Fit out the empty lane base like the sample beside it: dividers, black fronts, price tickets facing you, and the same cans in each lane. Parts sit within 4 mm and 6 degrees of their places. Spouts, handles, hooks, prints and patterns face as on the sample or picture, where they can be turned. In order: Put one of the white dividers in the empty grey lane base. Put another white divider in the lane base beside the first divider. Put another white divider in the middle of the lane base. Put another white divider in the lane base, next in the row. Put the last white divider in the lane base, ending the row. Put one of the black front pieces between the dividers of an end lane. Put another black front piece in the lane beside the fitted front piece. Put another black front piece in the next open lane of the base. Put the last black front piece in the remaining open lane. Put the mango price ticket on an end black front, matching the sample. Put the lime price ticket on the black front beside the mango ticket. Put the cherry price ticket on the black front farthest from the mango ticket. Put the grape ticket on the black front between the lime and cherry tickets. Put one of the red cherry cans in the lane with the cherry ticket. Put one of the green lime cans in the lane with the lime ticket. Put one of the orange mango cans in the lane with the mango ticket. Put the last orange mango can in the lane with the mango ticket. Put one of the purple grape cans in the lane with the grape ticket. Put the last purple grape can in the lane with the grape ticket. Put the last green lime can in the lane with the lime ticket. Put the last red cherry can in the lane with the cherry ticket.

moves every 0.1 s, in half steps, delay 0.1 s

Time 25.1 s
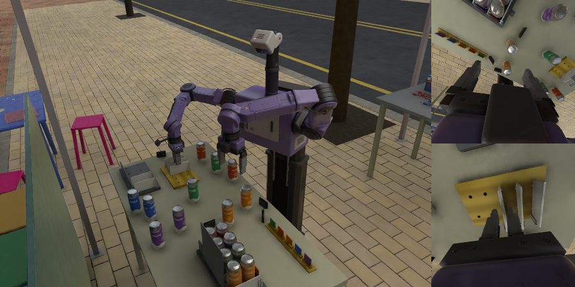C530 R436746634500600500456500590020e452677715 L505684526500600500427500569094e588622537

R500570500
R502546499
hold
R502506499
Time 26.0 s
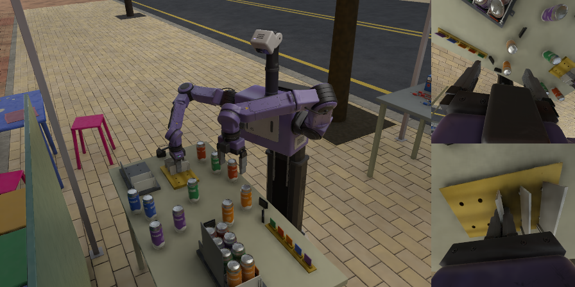C530 R436757634500600500456500590007e450675712 L505684526500600500427500569094e588622537

hold
R500486500
R500466500
R497432499
R491406500
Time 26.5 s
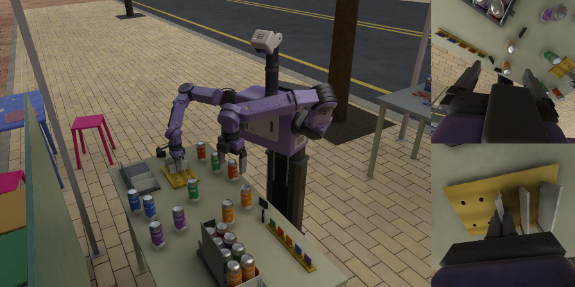C530 R435754634500600500456500590007e450676713 L505684526500600500427500569094e588622537

R470400496
R441414492
R399444487
R364470481
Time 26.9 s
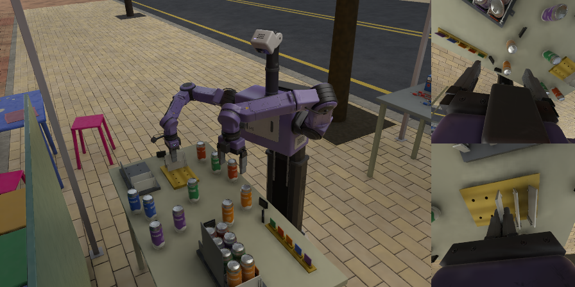C530 R429739633500600500456500590007e451676715 L505684526500600500427500569094e588622537

R339490479
R329498477
R332500478
R345502478
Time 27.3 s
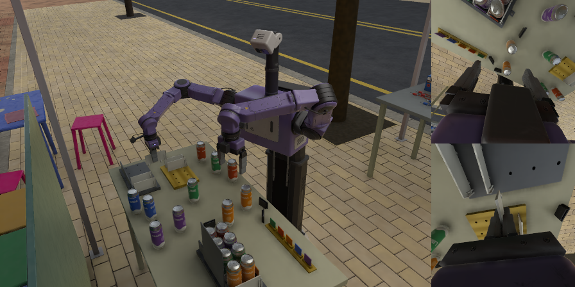C530 R403736630501600501456500590007e445666703 L505684526500600500427500569094e588622537

R376512484
R411526488
R448538493
R475542498
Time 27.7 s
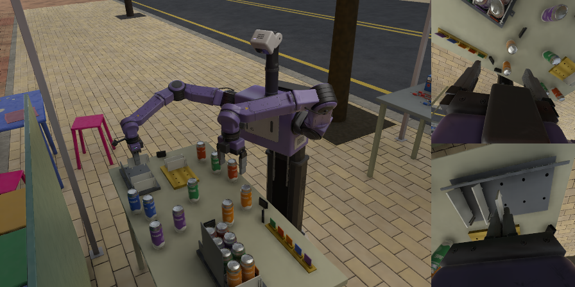C530 R383739627501600500456500590007e439663687 L505684526500600500427500569094e588622537

R492532502
hold
hold
hold
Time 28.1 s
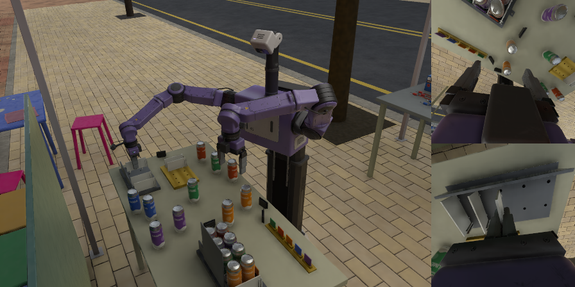C530 R381743627500600500456500590007e438665684 L505684526500600500427500569094e588622537

hold
R500504500
R500512500
R502528499
R502544499
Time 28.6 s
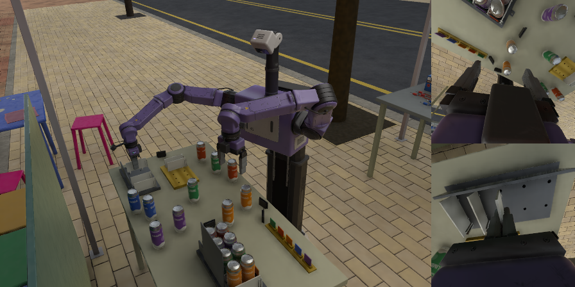C530 R381745627500600500456500590007e438665684 L505684526500600500427500569094e588622537

R500550500
R500548500
R500538500
R500530500500500500500
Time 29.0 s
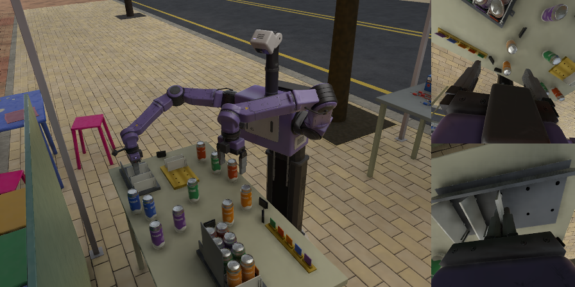C530 R381753627500600500456500590007e438668682 L505684526500600500427500569094e588622537

R500526500
R502526499
R501530502
R501534502
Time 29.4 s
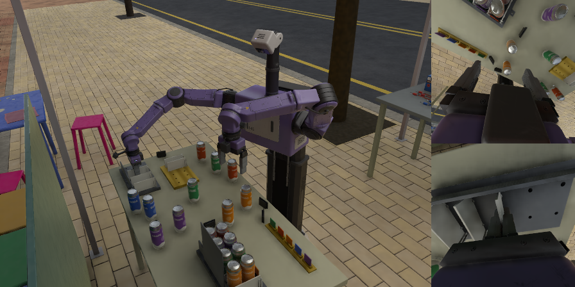C530 R381756627500600500456500590007e437670681 L506684526500600500427500569094e588622537

R499534503
R501534502
R501536502
hold
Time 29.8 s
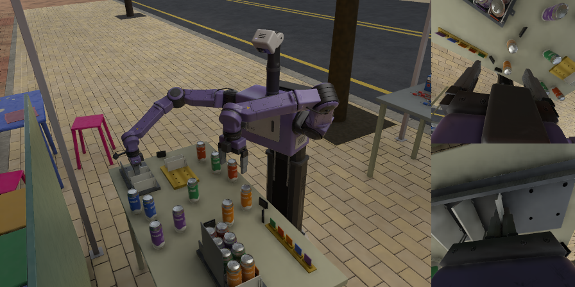C530 R381757627500600500456500590007e437670679 L506684526499600500427500569094e588622537

hold
R499520503
R499506503501500497510
R501502502
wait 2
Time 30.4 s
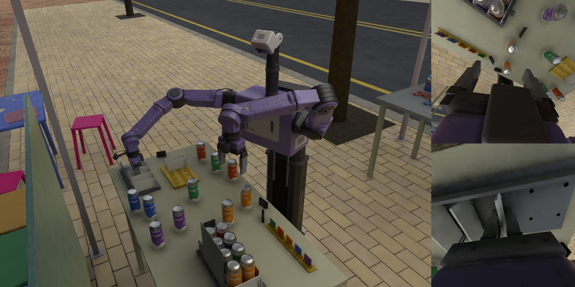C530 R381758627501600500456500590017e437670680 L505684526500600500427500569094e588622537

R503494501
hold
hold
hold
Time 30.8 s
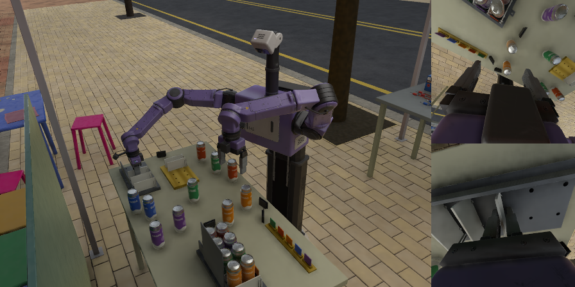C530 R382757627501600500456500590017e437670680 L505684526500600500427500569094e588622537

hold
R500486500
R502470499
R500444500
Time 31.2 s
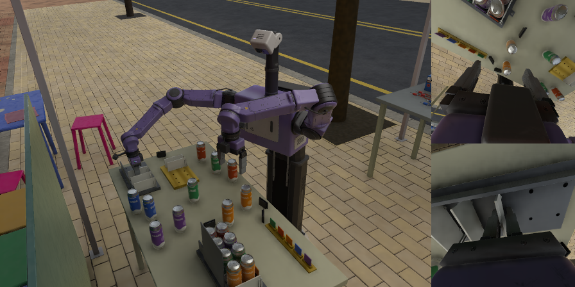C530 R381757627501600500456500590017e437670680 L505684526500600500427500569094e588622537

R500426500
R500424500e507476521
R503436501e507484521
R511460504500500500500
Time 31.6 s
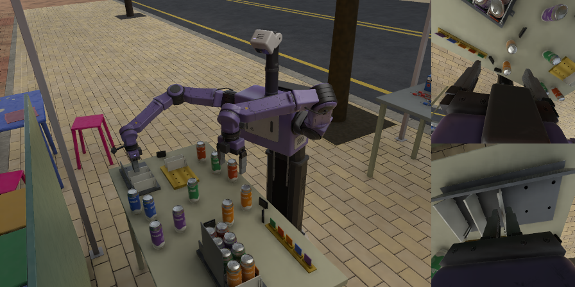C530 R381748627501600500456500590017e438666683 L505684526500600500427500569094e588622537

R526480508500500500503
R552494518
R580500527
R614500538
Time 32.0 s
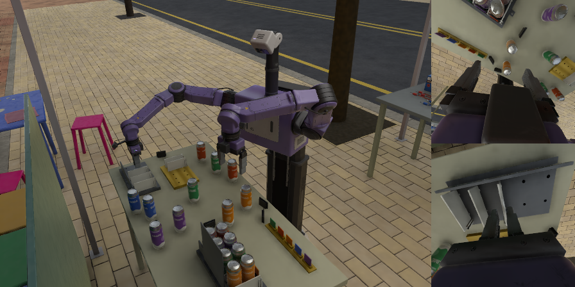C530 R385741628500600500456500590020e439665688 L505684526500600500427500569094e588622537

R637498545
R650498548
R652500549
R640500546
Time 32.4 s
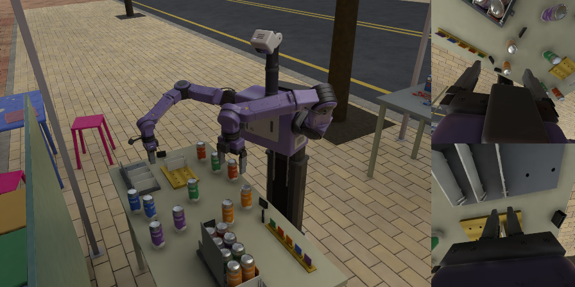C530 R405741635500600500456500590020e446670707 L505684526500600500427500569094e588622537

R621502539
R590500529
R562500520
R534500511502500499500
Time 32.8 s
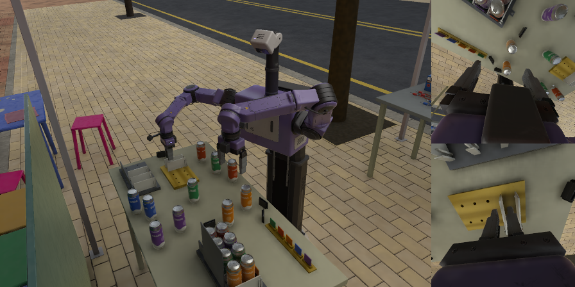C530 R427741642500600500456500590020e457682720 L505684526500600500427500569094e588622537

hold
hold
hold
R501510502
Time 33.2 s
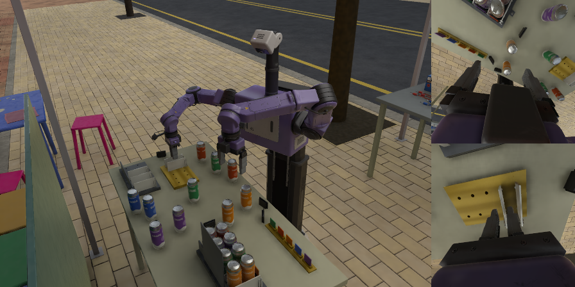C530 R431741643500600500456500590020e459684722 L505684526500600500427500569094e588622537

R501524502
R501548502
R500568500
R502576499
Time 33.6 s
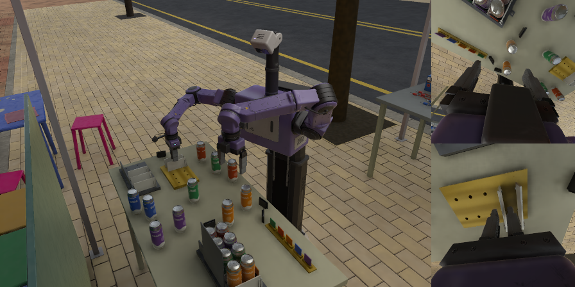C530 R431744643500600500456500590020e459684722 L505684526500600500427500569094e588622537

R502570499
R500546500
hold
R500506500
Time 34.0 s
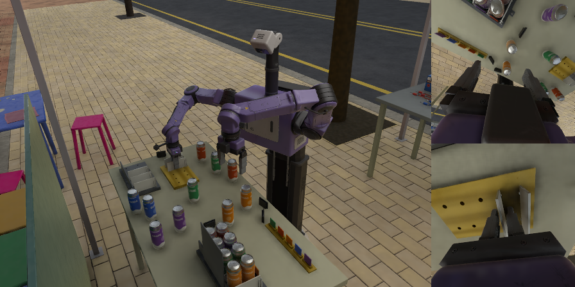C530 R431757643500600501456500590020e457683721 L505684526500600500427500569094e588622537

R500502500498500501480
hold
hold
hold
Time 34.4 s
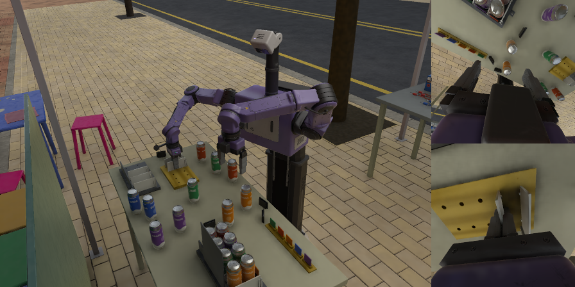C530 R431757643500600500456500590007e457683721 L505684526500600500427500569094e588622537

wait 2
R500486500
R500468500
R498436501
R494412501
R475402498
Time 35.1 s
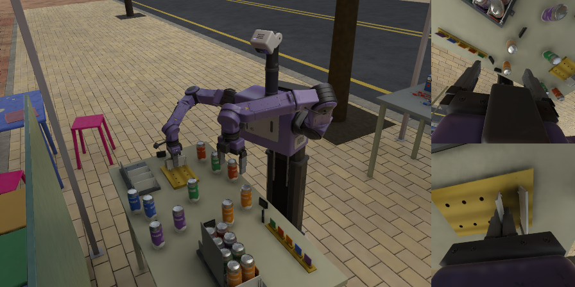C530 R431753643500600500456500590007e458684722 L505684526500600500427500569094e588622537

R450412496
R412440494
R380468493
R354488492
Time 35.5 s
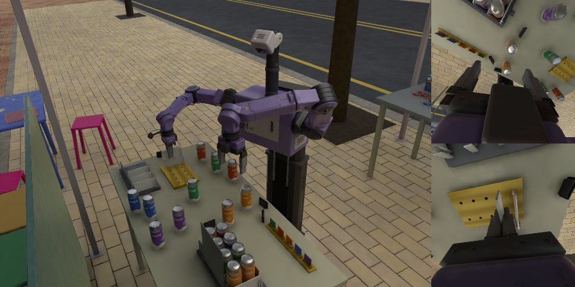C530 R424738643500600500456500590007e457682720 L505684526500600500427500569094e588622537

R338496492
R331498491501500502500
R336500491
R355500491
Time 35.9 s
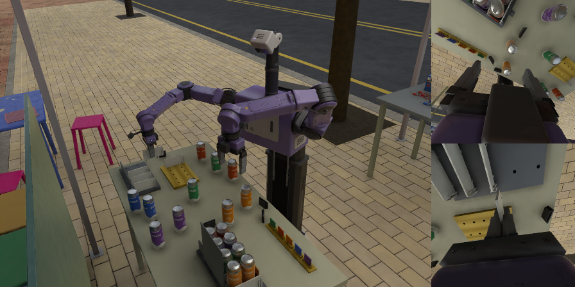C530 R398736642502600500456501590007e447670708 L505684526500600500427500569094e588622537

R385502493
R421514496
R455528498
R480540500
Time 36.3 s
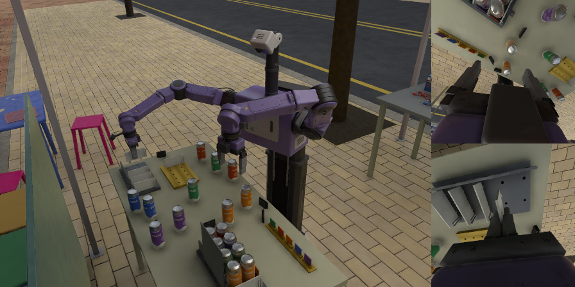C530 R377737641501600500456500590007e441664692 L505684526500600500427500569094e588622537

R494540501
R499530503500500500500
hold
hold
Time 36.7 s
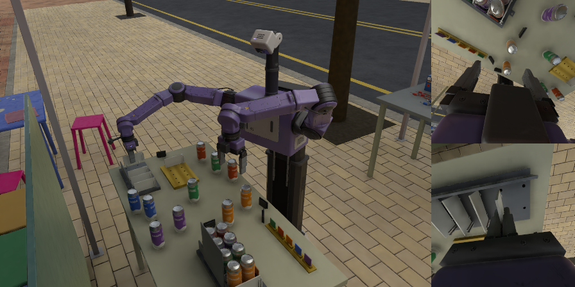C530 R374743641500600500456500590007e439666689 L505684526500600500427500569094e588622537

R500500500
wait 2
R500504500
R500512500
R500528500
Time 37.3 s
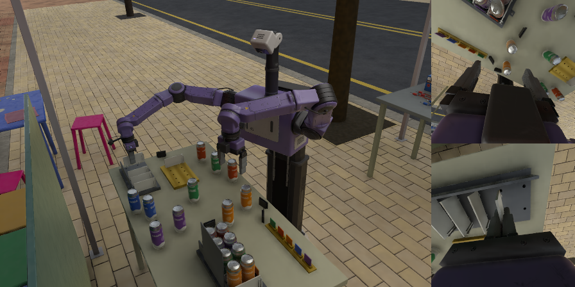C530 R374744641500600500456500590007e439666689 L505684526500600500427500569094e588622537

R500544500
R500550500
R502548499
R500538500
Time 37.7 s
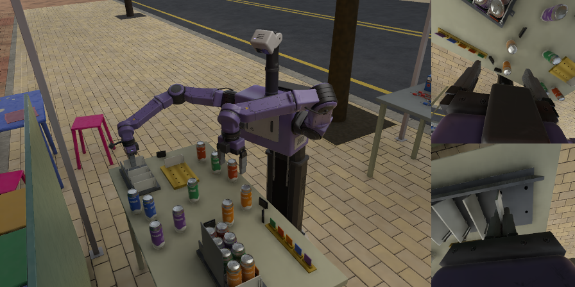C530 R374749641501600500456500590007e439668687 L505684526500600500427500569094e588622537

R500530500
R500526500
R502524499
R500528500
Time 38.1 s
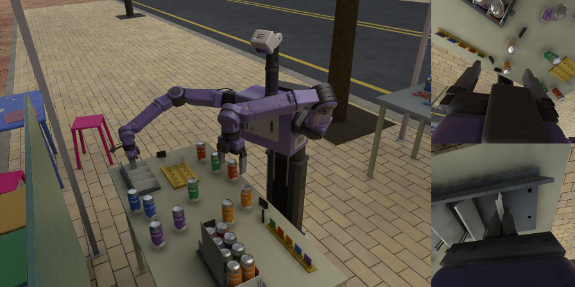C530 R374756641500600500456500590007e438671686 L505684526500600500427500569094e588622537

R500528500
R500530500
R500536500
hold
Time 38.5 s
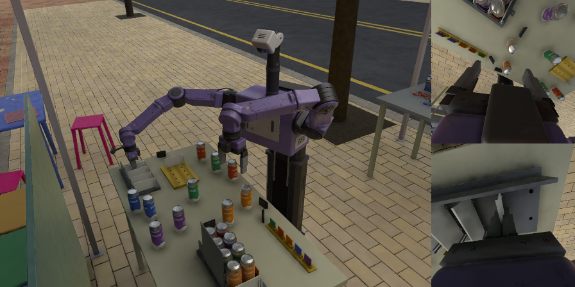C530 R374757641500600500456500590007e438671684 L506684526500600500427500569094e588622537

hold
hold
R501520502
R501506502500500500510
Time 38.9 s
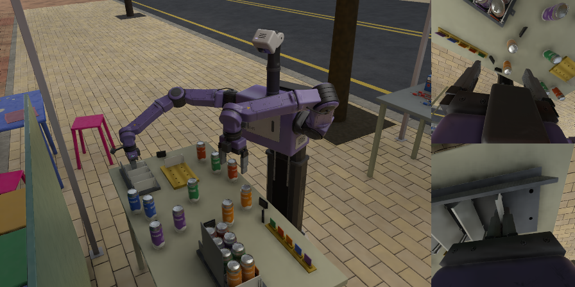C530 R374757640500600500456500590007e438672684 L506684526499600500427500569094e588622537

R501504502
R498496501
hold
hold
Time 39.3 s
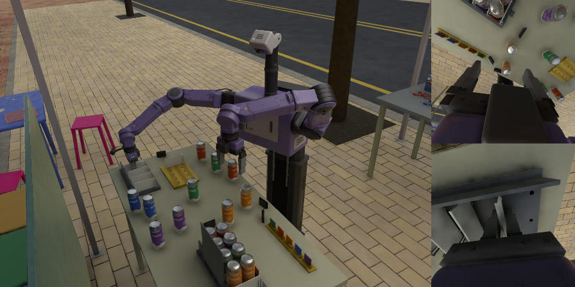C530 R374758641500600500456500590017e438671685 L505684526500600500427500569094e588622537

hold
hold
R497502499
hold
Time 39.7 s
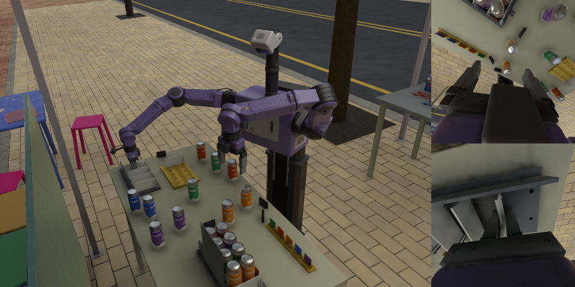C530 R374757641500600500456500590017e438671686 L505684526500600500427500569094e588622537

hold
hold
hold
R500488500
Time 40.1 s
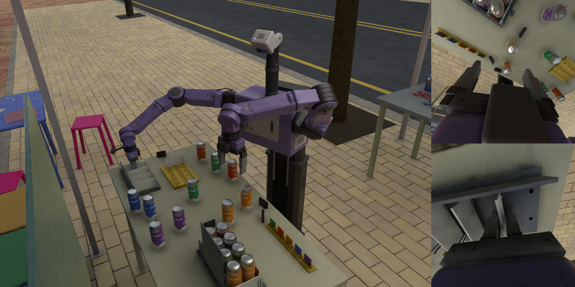C530 R374757641500600500456500590017e438671686 L505684526500600500427500569094e588622537

R500472500
R500444500
R500424500
R500422500
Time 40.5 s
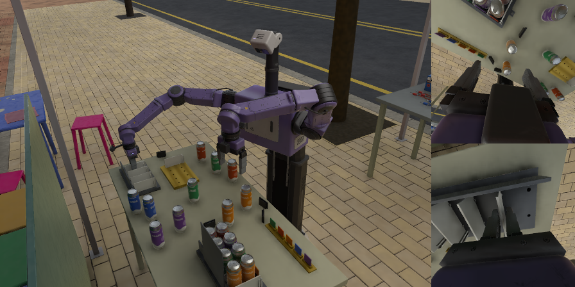C530 R374752641500600500456500590017e438670687 L505684526500600500427500569094e588622537

R503436501
R512462503
R527482507501500497503
R557496514e518512560
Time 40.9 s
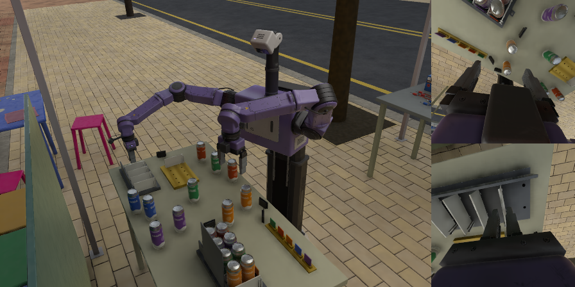C530 R375742641500600500456500590018e440666690 L505684526500600500427500569094e588622537

R586498520e530522585
R619498529
R641498535
R657500536
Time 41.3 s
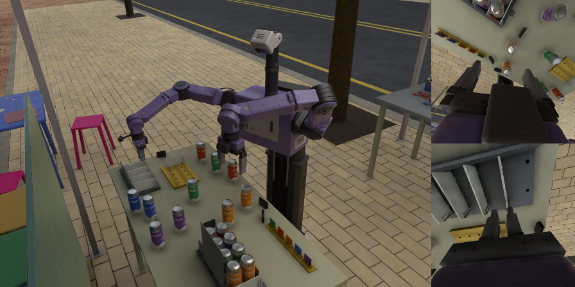C530 R390741644500600500456500590020e444668702 L505684526500600500427500569094e588622537

R659500535500500500500
R647500532
R625500529500500500500
R594500523
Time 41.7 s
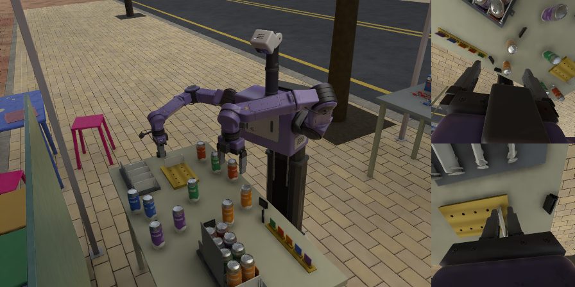C530 R415741650499600500455500590020e457682721 L505684526500600500427500569094e588622537

R564500515
R535502508
R515502504
hold
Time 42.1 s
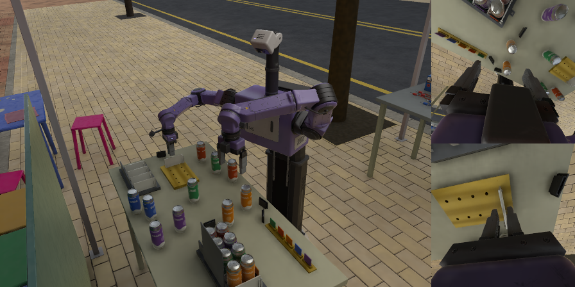C530 R426741653499600500456500590020e465689727 L505684526500600500427500569094e588622537

hold
hold
R500510500
R500522500
R500546500
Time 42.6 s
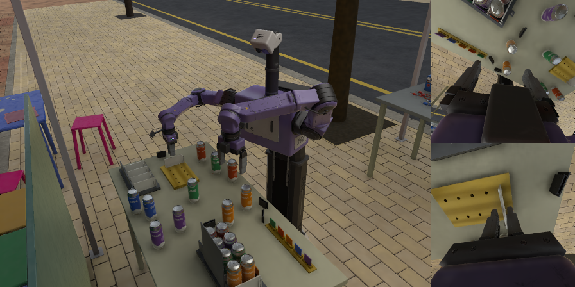C530 R426742653500600500456500590020e465689727 L505684526500600500427500569094e588622537

R500566500
R500576500
R500570500
R500546500
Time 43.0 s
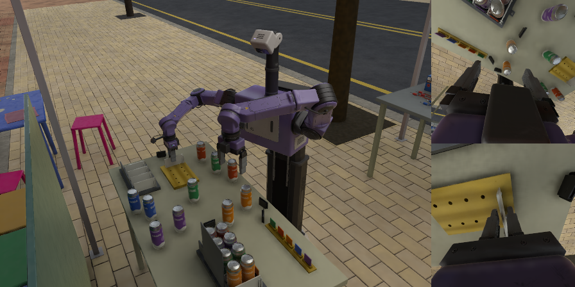C530 R426753653500600500455500590020e465689727 L505684526500600500427500569094e588622537

hold
hold
R500500500500500500480
hold
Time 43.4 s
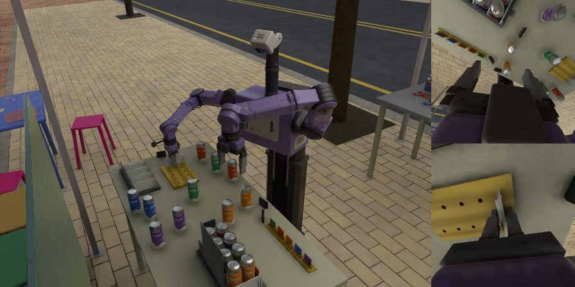C530 R426757653500600500455500590020e465689726 L505684526500600500427500569094e588622537

R500500500
hold
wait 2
R500488500
R500472500
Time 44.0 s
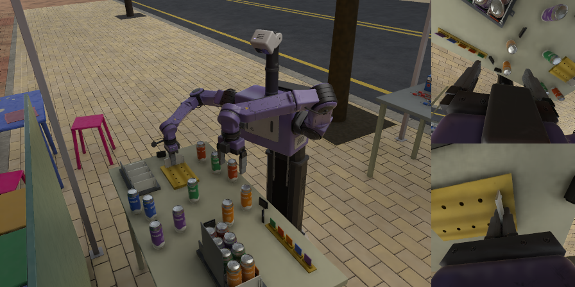C530 R426757653500600500455500590007e465689726 L505684526500600500427500569094e588622537

R500440500
R496416500
R480406500
R458412499
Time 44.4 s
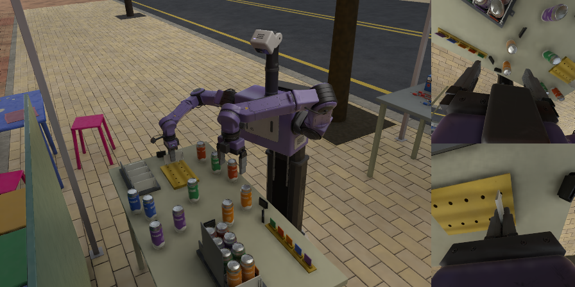C530 R426749653500600500455500590007e465689727 L505684526500600500427500569094e588622537

R424436502
R392462503
R363484503
R348494504
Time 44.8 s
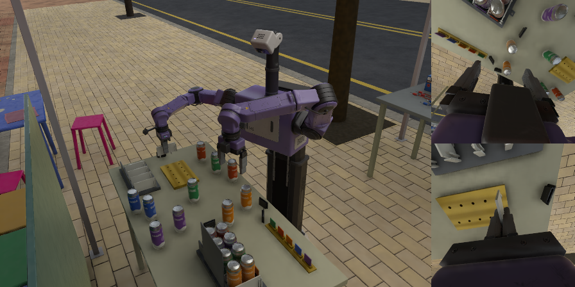C530 R415737653501600500455500590007e460685724 L505684526500600500427500569094e588622537

R339500503
R340500505
R348500504499500503500
R363502503
